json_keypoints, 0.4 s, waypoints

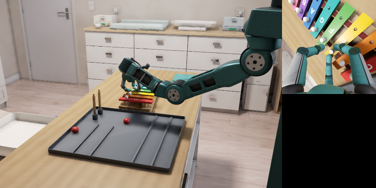R 718 30 857, 33 -37 -87, -58 65 -50, 29, tips 0 -23 153, 20 11 152, -20 11 152. Base. Camera -369 960 1366, 69 -63 -35, -67 -74 0
{"arm": {"points": [678.9, 74.3, 961.2, 732.4, 13.8, 869.1, 704.0, 45.7, 844.8], "thumb": [0.0, -22.6, 152.7], "index": [19.9, 11.5, 152.1], "middle": [-19.9, 11.5, 152.5]}, "base": [0.0, 0.0, 0.000]}

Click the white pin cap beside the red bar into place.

{"arm": {"points": [671.6, 85.0, 1000.0, 715.5, 45.4, 894.2, 691.7, 66.8, 881.9], "thumb": [0.0, -12.4, 152.8], "index": [13.7, 8.2, 152.4], "middle": [-12.5, 7.1, 152.6]}}
